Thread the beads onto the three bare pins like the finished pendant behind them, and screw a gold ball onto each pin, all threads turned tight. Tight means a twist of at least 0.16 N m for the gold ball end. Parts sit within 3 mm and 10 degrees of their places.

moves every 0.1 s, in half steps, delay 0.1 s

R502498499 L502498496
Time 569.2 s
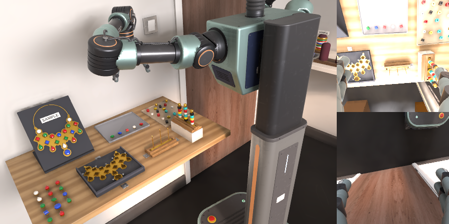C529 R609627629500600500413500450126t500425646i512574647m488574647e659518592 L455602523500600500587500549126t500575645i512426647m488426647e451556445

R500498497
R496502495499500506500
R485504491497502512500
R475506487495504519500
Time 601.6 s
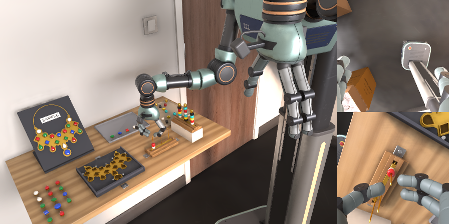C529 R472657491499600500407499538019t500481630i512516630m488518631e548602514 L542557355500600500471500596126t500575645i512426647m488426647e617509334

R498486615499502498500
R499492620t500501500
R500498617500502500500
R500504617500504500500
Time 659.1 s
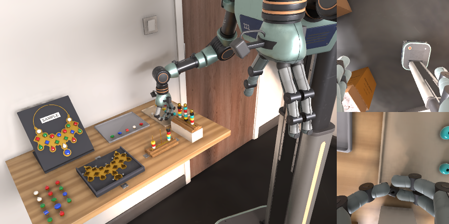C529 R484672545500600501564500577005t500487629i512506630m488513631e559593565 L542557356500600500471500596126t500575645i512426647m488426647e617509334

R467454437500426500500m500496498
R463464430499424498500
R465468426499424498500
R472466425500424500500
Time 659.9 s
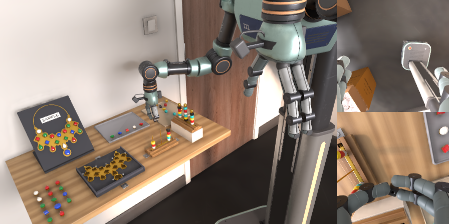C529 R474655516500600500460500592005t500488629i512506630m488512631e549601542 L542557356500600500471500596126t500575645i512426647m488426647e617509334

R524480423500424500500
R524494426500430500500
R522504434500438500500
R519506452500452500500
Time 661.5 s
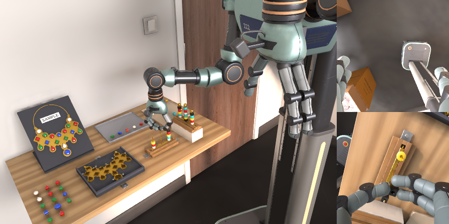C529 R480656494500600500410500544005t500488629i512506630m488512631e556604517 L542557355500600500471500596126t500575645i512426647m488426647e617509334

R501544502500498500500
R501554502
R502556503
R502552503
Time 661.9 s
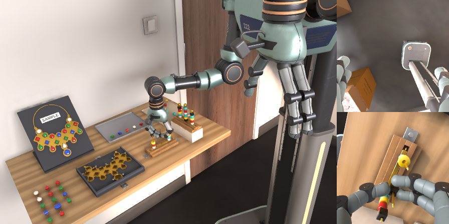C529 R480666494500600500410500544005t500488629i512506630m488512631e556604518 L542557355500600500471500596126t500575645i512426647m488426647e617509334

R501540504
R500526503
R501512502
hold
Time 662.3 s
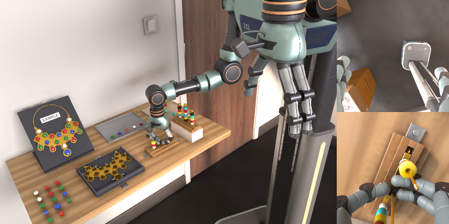C529 R480674494500600500410500544005t500488629i512506630m488512631e555604518 L542557355500600500471500596126t500575645i512426647m488426647e617509334

hold
hold
Rt500501500m500498499
R500496503t500500499m500499500
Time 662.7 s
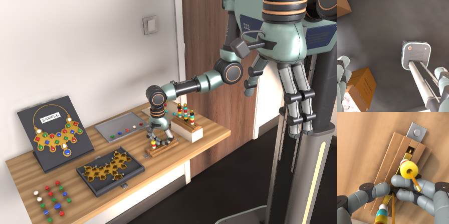C529 R480674494500600500410500544005t500488629i512506630m488512631e555604518 L542557355500600500471500596126t500575645i512426647m488426647e617509334

Rt500498500i500502500m500502500
R501492502t500497500i500503500m500503500
R501478502t500496500i500505500m500505500
R501458502t500493500i500511501m500507500
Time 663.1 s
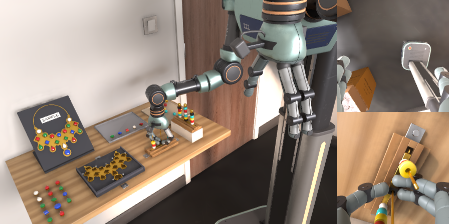C529 R480673494500600500410500544009t500485630i512508630m488514631e555604518 L542557355500600500471500596126t500575645i512426647m488426647e617509334

R501430502t500495500m500504500
R501414507m500502499
R490420526499498498500
R478442550499494498500
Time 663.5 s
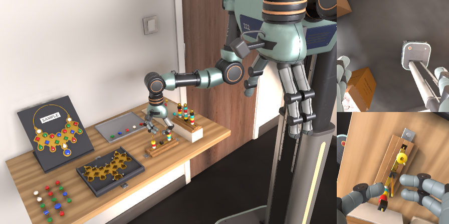C529 R479656496500600500410500543022t500480629i512518631m488519631e555604519 L542557355500600500471500596126t500575645i512426647m488426647e617509334

R466476574500490500500i500501500
R460508589500488500500
R458524596500488500500
R461524596500490500500
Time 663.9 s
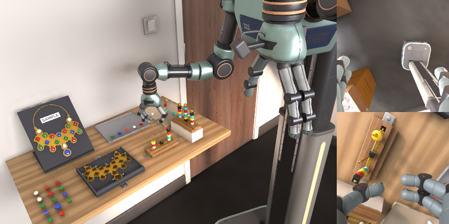C529 R472655511500600500407500537022t500480630i512519631m488519630e549603532 L542557356500600500471500596126t500575645i512426647m488426647e617509334

R470524599500490500500
R480526599498488501500
R493528602498488501500
R505528605500490500500
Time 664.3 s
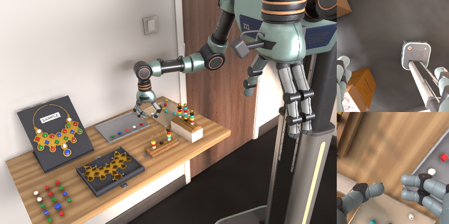C529 R466661531500600499404500529022t500480630i512519631m488519630e543598549 L542557355500600500471500596126t500575645i512426647m488426647e617510334

R518526605500490500500
R526526602500488500500
R532526597501488502500
R540526593501490502500
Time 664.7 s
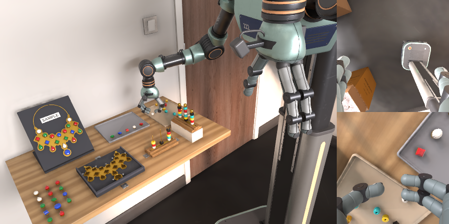C529 R471667555500600500402500520022t500480630i512519631m488519630e547590568 L542556356500600500471500596126t500575645i512426647m488426647e617510334

R546524591500490500500
R547522590500488500500
R540518575500490500500
R534516560500494500500
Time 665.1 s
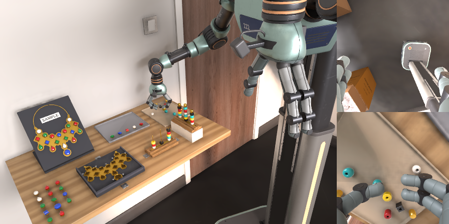C529 R479672572500600500401500513022t500480630i512519631m488519630e551584577 L542556356500600500471500596126t500575645i512426647m488426647e617509334

R521510537500496500500
R511504517
hold
hold
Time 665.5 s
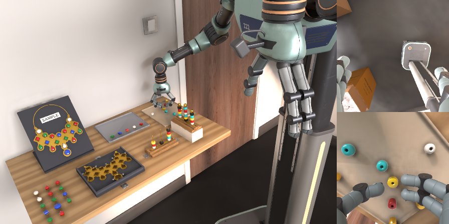C529 R482674579500600500401501511022t500480630i512519631m488519630e553580581 L542557356500600500471500596126t500575645i512426647m488426647e617509334

R503498500
hold
hold
R503506500
R502514499
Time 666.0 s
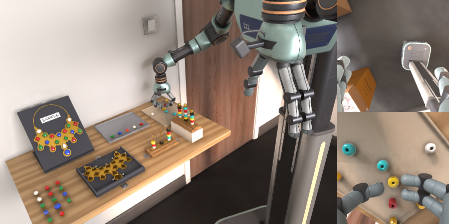C529 R482674579500600500401501511022t500480630i512519631m488519630e553580581 L542556356500600500471500596126t500575645i512426647m488426647e617509334

R502520499
R500520500
R501516502
R503510500
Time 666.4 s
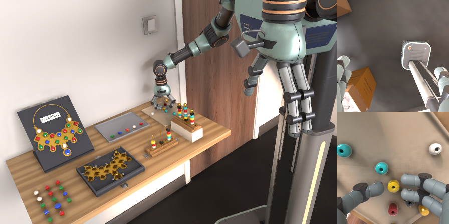C529 R482678579501600500401501511022t500480630i512519631m488519630e553582579 L542557356500600500471500596126t500575645i512426647m488426647e617509334

hold
hold
hold
Rt500505500i500495500m500495500
hold
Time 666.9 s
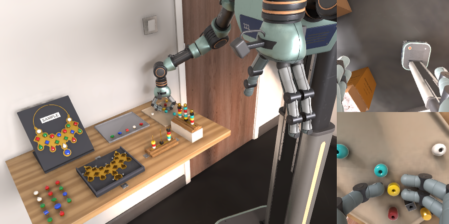C529 R482679579501600500401501511021t500481630i512518631m488518630e552583578 L542557356500600500471500596126t500575645i512426647m488426647e617509334

Rt500505500i500495500m500495500
Rt500503500i500495500m500495500
Rt500503500i500495500m500495500
Rt500498500i500495500m500501500
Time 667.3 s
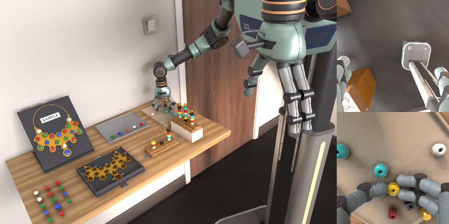C529 R482679579500600500401500511011t500485630i512513631m488514631e552583578 L542557356500600500471500596126t500575645i512426647m488426647e617509334

Ri500495500
Ri500495500m500501499
Rt500501499i500500499m500499499
Rt500504499i500499499m500497499
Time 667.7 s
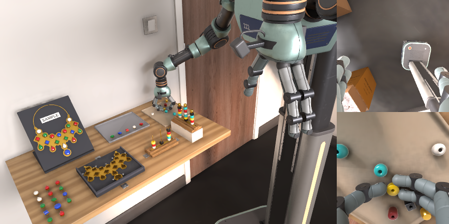C529 R482679579501600500401501511011t500483630i512507631m488515631e552583578 L542557356500600500471500596126t500575645i512426647m488426647e617509334

R500488500t500505500i500497500m500497500
R499468498t500501500i500500501m500499500
R495450481501502502500t500502499i500499500m500498499
R489442453500506500500i500500499m500497498
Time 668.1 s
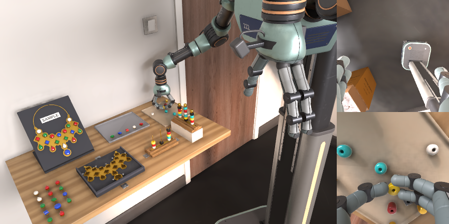C529 R482675578500600500401500511008t500485630i512506631m488514631e553582579 L542557356500600500471500596126t500575645i512426647m488426647e617509334

R481446424500510500500t500503498i500498498m500496498
R473460407500510500500t500503499i500498499
R470472396498510501500
R472472392500510500500
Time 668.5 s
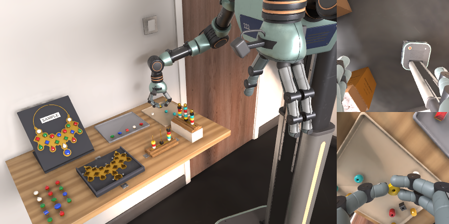C529 R477666561500600500402500517006t500486629i512505629m488514631e552583578 L542556356500600500471500596126t500575645i512426647m488426647e617509334

R477474396500510500500
R483472394500508500500
R493470397500508500500
R500468396500510500500
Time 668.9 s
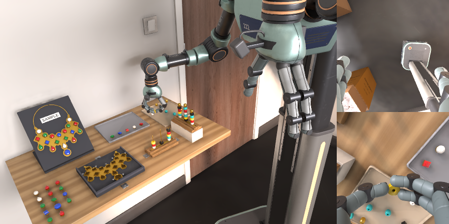C529 R473660539500600500403500524006t500486629i512504629m488514631e549593563 L542557356500600500471500596126t500575645i512426647m488426647e617509334

R509468394500510500500
R517468395499510498500
R523474396499510498500
R527486395500510500500
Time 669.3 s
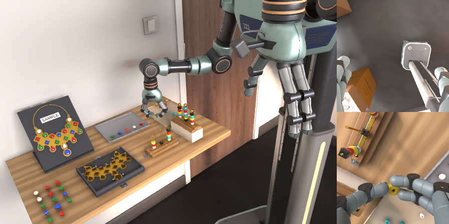C529 R475653516500600500405500531006t500486629i512504629m488514631e550601544 L542557356500600500471500596126t500575645i512426647m488426647e617509334

R526498404500508500500
R521504420500506500500
R514506443498504501500
R509506470
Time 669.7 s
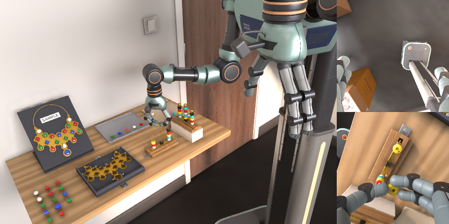C529 R480653497500600500407500537006t500486629i512504629m488514631e555604522 L542557355500600500471500596126t500575645i512426647m488426647e617509334

R504504492
hold
hold
hold
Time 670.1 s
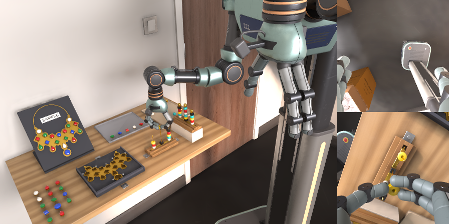C529 R480654494500600500407500537006t500486629i512504629m488514631e556604517 L542557356500600500471500596126t500575645i512426647m488426647e617509334

hold
R504500502500502500500
R506502505
R505504506
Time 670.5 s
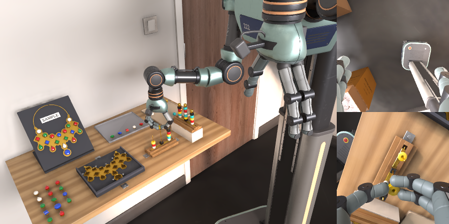C529 R480654494500600500407500538006t500486629i512504629m488514631e556604517 L542557355500600500471500596126t500575645i512426647m488426647e617509334

R502504503
R501508502
R501514502
R502520503
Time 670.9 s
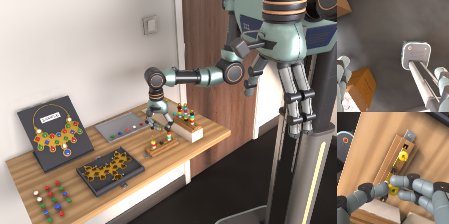C529 R481656495500600500407500538006t500486629i512504629m488514631e557604518 L542557355500600500471500596126t500575645i512426647m488426647e617509334

R502526503
R502536503
R501544502
R501546502
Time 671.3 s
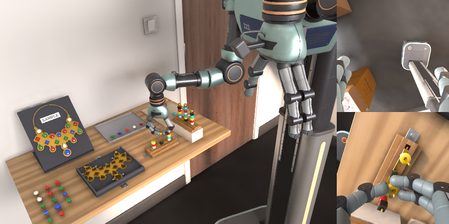C529 R481662495500600500407500538006t500486629i512504629m488514631e557604518 L542557355500600500471500596126t500575645i512426647m488426647e617509334

R500542503
R501532504
R502522503
R501510502
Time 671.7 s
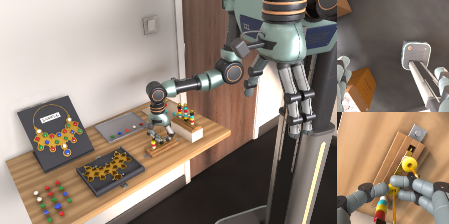C529 R481671495500600500407500538006t500486629i512504629m488514631e556604518 L542557355500600500471500596126t500575645i512426647m488426647e617509334

R501502502
hold
hold
Rt500501500m500498499
R501496502t500501500m500499500
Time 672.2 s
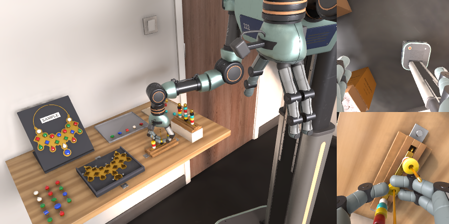C529 R481672495500600500407500538006t500486630i512504629m488514631e556604518 L542557355500600500471500596126t500575645i512426647m488426647e617509334

Rt500498500i500502500m500502500
R501492502t500497500i500503500m500503500
R502476503t500495500i500505500m500504500
R502456503t500495500i500511501m500506500
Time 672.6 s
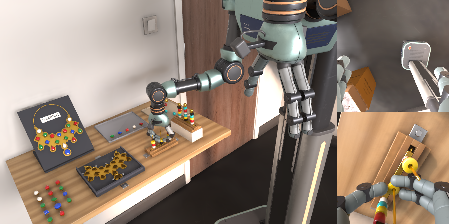C529 R481670495500600500407500538010t500484630i512506629m488516631e556604518 L542557355500600500471500596126t500575645i512426647m488426647e617509334

R501432502t500497500i500511501m500502500
R498416507500498500500
R484432535500496500500
R470462566502494499500i500502500
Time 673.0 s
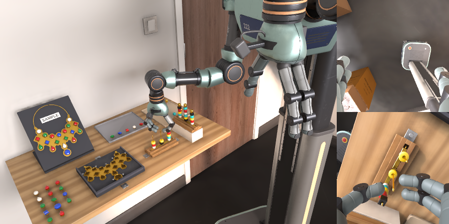C529 R480656495499600500407500537021t500480630i512517630m488519631e557604518 L542557355500600500471500596126t500575645i512426647m488426647e617509334

R461496586502494499500
R457516594500492500500
R460526599497492500500
R469528597498492501500
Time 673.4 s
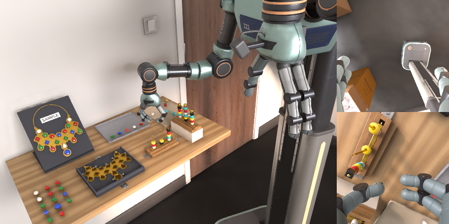C529 R472656513500600500405500532022t500480630i512518630m488519631e549602534 L542557356500600500471500596126t500575645i512426647m488426647e617509334

R483528599500494500500
R497530604500494500500
R511530603500492500500
R524530603501492502500
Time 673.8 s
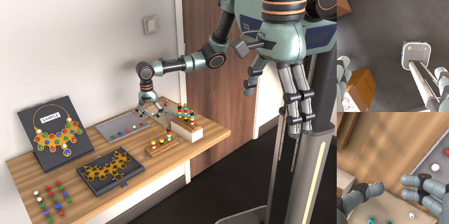C529 R468662534500600500404500527022t500480630i512518630m488519631e545597552 L542557355500600500471500596126t500575645i512426647m488426647e617510334

R535530600501492502500
R542528596500492500500
R548528592500492500500
R550526588498494501500
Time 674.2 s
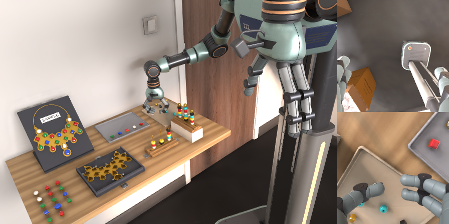C529 R476669555500600500402500521022t500480630i512518630m488519631e550590568 L542556356500600500471500596126t500575645i512426647m488426647e617510334

R547522577500494500500
R538516559500496500500
R524510534
R512504516500498500500
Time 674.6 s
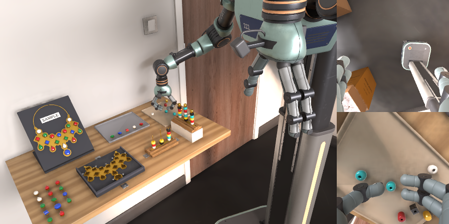C529 R484674570500600500402500518022t500480630i512518630m488519631e556583579 L542556356500600500471500596126t500575645i512426647m488426647e617509334

hold
hold
R501498502
hold
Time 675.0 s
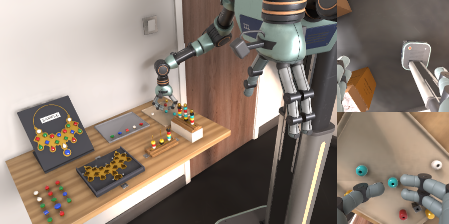C529 R485674571500600500401500517022t500480630i512518630m488519631e556582580 L542557356500600500471500596126t500575645i512426647m488426647e617509334

R503500500
R503508500
R502514499
R502518499
R503520500
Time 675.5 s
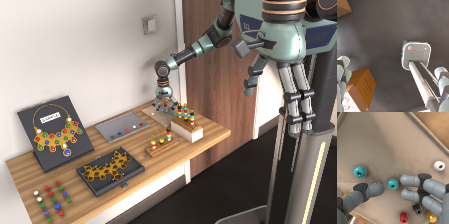C529 R485676570500600500401500517022t500480630i512518630m488519631e556583579 L542557356500600500471500596126t500575645i512426647m488426647e617509334

R501516502
R503510500
R503504500
hold
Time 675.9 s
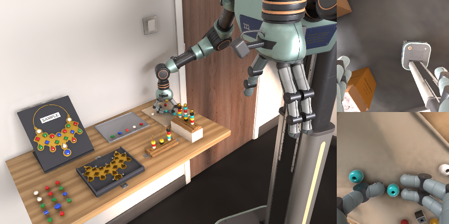C529 R485679570500600500401500517022t500480630i512518630m488519631e556585576 L542557356500600500471500596126t500575645i512426647m488426647e617509334

hold
Rt500506499i500495500m500494499
hold
Rt500505500i500495500m500495500
Rt500503500i500495500m500495500
Rt500498500i500495500m500501500
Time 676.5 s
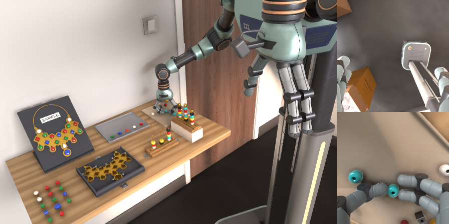C529 R485679570500600500401500517012t500485629i512514630m488514630e556585576 L542557356500600500471500596126t500575645i512426647m488426647e617509334

Rt500497500i500495500m500501500
Ri500495500
Ri500495500
Rt500502500i500500499m500499500
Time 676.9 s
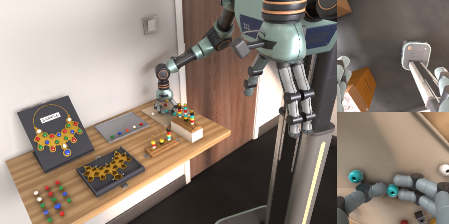C529 R485679571500600500401500517011t500483630i512508631m488514631e556585576 L542557356500600500471500596126t500575645i512426647m488426647e617509334

Rt500505499i500499499m500497499
hold
Rm500497499
R500488500i500499500m500497499
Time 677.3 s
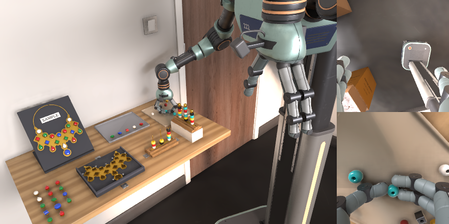C529 R485679571500600500401500517007t500486629i512506630m488513631e556585576 L542557356500600500471500596126t500575645i512426647m488426647e617509334

R500472500t500502499
R496454485500504500500
R488442461500506500500i500499500m500496499
R478446439500506500500
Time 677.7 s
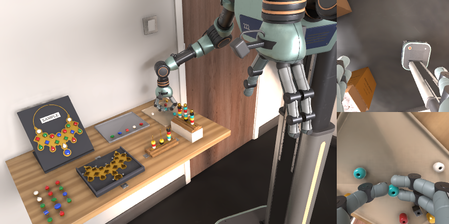C529 R485674569500600500402500518006t500486629i512506630m488513631e556583579 L542557356500600500471500596126t500575645i512426647m488426647e617509334

R471456416500506500500
R468468406500508500500
R469472405500508500500
R474474404500508500500
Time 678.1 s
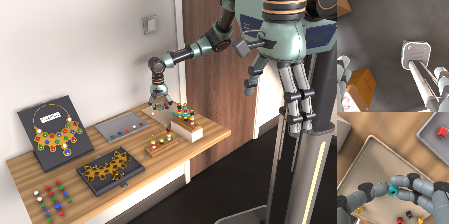C529 R478664551500600500403500524006t500486629i512505630m488513631e553590569 L542557356500600500471500596126t500575645i512426647m488426647e617509334

R478472403500506500500
R486470404500506500500
R495468402498508501500
R506468404498508501500
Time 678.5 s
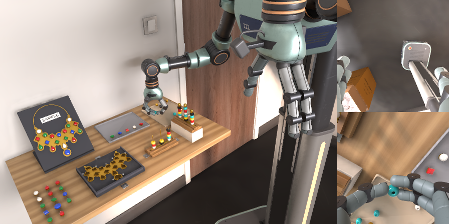C529 R474658530500600500404500529006t500486629i512505630m488513631e550599551 L542557356500600500471500596126t500575645i512426647m488426647e617509334

R516468404500506500500
R522474404500506500500
R524486403500508500500
R522498412500508500500
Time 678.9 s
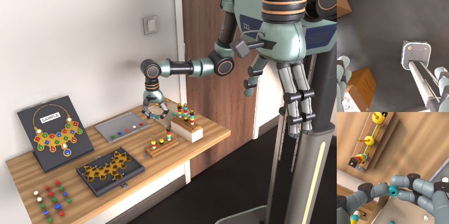C529 R476653512500600500406500533006t500486629i512505630m488513631e552603536 L542557356500600500471500596126t500575645i512426647m488426647e617509334

R519506427
R514508449500502500500
R508504474500502500500
hold
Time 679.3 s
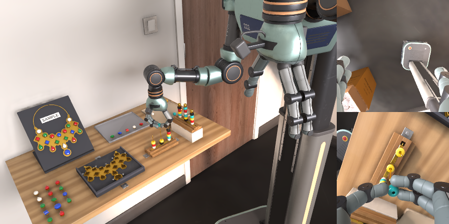C529 R480654496500600500407500537006t500486629i512505630m488513631e556604519 L542557355500600500471500596126t500575645i512426647m488426647e617509334

R501500502
hold
hold
hold
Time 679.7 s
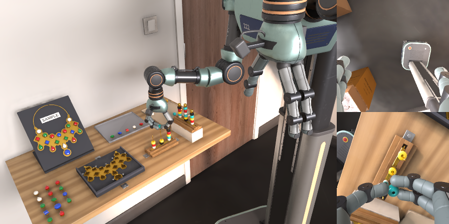C529 R480654495500600500407500537006t500486629i512505630m488513631e556604517 L542557356500600500471500596126t500575645i512426647m488426647e617509334

R501502502
R502508503
R502512503
R502514503
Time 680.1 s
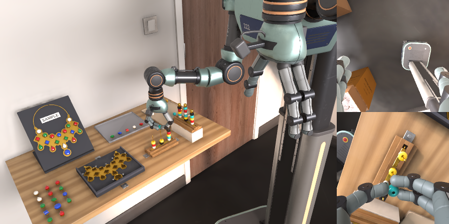C529 R480655494500600500407500537006t500486629i512505630m488513631e557604517 L542557355500600500471500596126t500575645i512426647m488426647e617509334

R502522503
R501534502
R501544502
R501548502
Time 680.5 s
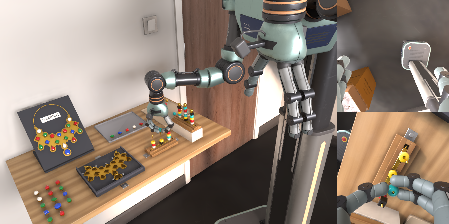C529 R481660495500600500407500537006t500486629i512505630m488513631e557604518 L542557355500600500471500596126t500575645i512426647m488426647e617509334

R502542503
R501530504m500496498
R500514503
R501504502
